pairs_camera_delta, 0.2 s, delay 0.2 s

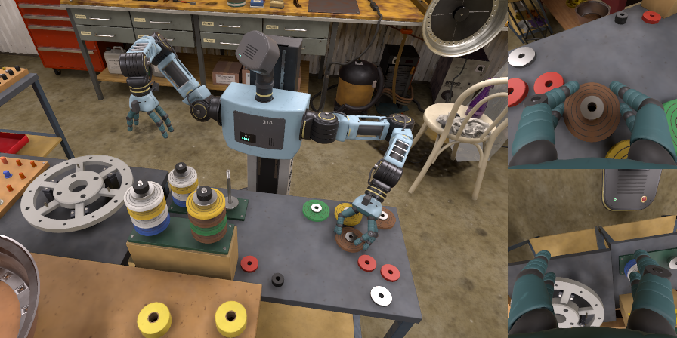R -345 -136 1084, 0 74 67, 96 20 -21, 112, tips 19 -66 131, 19 66 131, -19 66 131, -19 -66 131. L 289 203 977, -51 86 0, -75 -44 49, 41, tips 19 31 131, 19 -26 131, -19 -49 131, -19 48 131. Base. Camera 1610, 1 -74 -67

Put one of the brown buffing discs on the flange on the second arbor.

R: position x=+0 y=+0 z=+0 | L: position x=-27 y=-45 z=-29 rotation rx=+0.2 ry=+2.5 rz=+2.2 grip=+37 thumb thumb_x=+0 thumb_y=+16 thumb_z=+1 index index_x=+0 index_y=-21 index_z=+0 middle middle_x=+0 middle_y=+4 middle_z=+0 ring ring_x=+0 ring_y=-1 ring_z=+0 | base forward=+0 left=+0 turn_left=+0.0
